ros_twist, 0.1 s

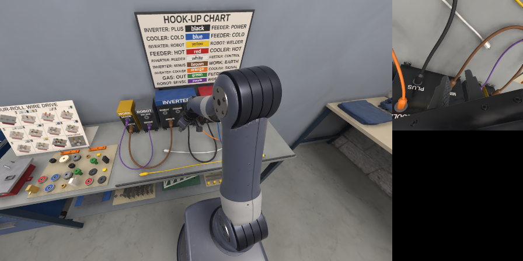R 537 147 172, 29 31 -91, -73 68 0, 30. Base. Head -8 48. Camera 19 143 718, 66 -9 -74, -14 -99 0

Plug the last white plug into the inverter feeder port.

twist: {linear: {x: -0.092, y: 0.125, z: -0.116}, angular: {x: 0.00, y: 0.03, z: 0.72}}
gripper: {position: 0.030}
cmd_vel: {linear: {x: 0.000, y: 0.000}, angular: {z: 0.00}}
head: {pan: 0.00, tilt: 0.00}
